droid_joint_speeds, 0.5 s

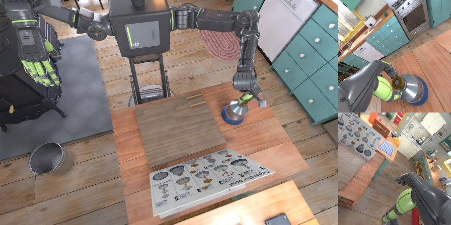R joints 8 121 30 111 -66 79 -146, 369 -325 382, 0 0 -100, 100 0 0, 96, tips 15 -12 123, 21 106 124, 4 106 125, -13 107 122, -28 104 102. L joints 113 48 -116 79 79 -110 131, 506 427 163, 0 0 -100, 29 -96 0, 37, tips 15 -20 124, 24 -72 125, 6 -73 125, -10 -40 66, -21 -39 59. Torso joints 400. Base. Camera 825 -18 827, -43 10 -90, 19 98 1

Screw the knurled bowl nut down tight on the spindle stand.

[0.00, 0.00, 0.00, 0.00, 0.00, 0.00, 0.00, 0.00, 0.000, 0.000, 0.000, 0.000, 0.000, 0.000, 0.000, 0.000, 0.000, 0.000, 0.000, 0.000, 0.000, 0.000, 0.000, 0.19, 0.35, -0.09, 0.56, -0.35, 0.49, -0.84, 0.84, 0.004, -0.047, -0.014, -0.004, 0.023, -0.006, 0.000, 0.022, -0.007, 0.000, 0.000, -0.005, 0.001, 0.000, -0.005, -0.001, 0.000, 0.000, 0.000]
